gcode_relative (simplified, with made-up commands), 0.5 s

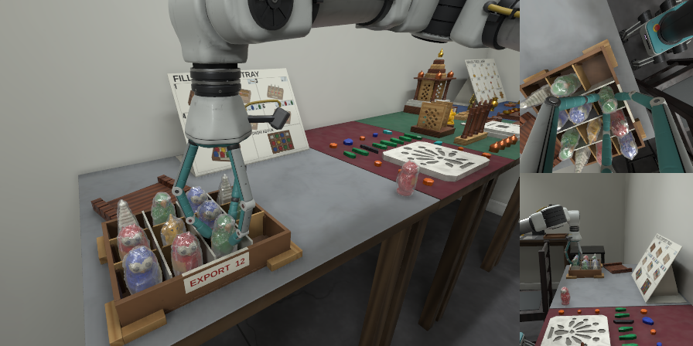R 520 68 71, 1 2 -100, -55 84 1, 34, tips 0 -22 198, 21 13 199, -19 11 200. Base. Camera 211 219 320, 74 -53 -41, -58 -81 -1

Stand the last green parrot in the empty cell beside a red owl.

G91 G1 X-0.2 Y-0.3 Z3.6 A0.0 B0.0 C0.0 S45.2
M100 (thumb) 0.0 -16.3 2.8
M100 (index) 21.4 11.3 5.2
M100 (middle) -23.1 10.9 5.3
